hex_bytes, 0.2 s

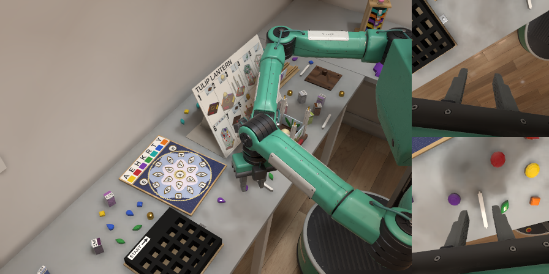R 169 1093 890, 1 100 0, 68 -1 73, 37. L 121 914 678, 1 100 -1, 97 -1 23, 40. Base. Camera 1176, -1 73 68, 100 1 0

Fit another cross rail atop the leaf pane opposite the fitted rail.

78680D907800800800DB1800800800800800800A2B800800800
